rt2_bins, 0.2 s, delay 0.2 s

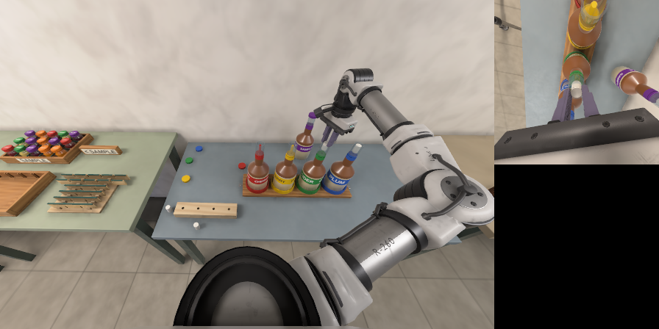R 747 -313 1047, 0 0 -100, 92 40 0, 20. Base. Head 0 48. Camera 249 0 1463, 67 0 -74, 0 -100 0

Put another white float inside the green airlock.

0 128 128 128 128 128 128 173 128 128 128 128 128
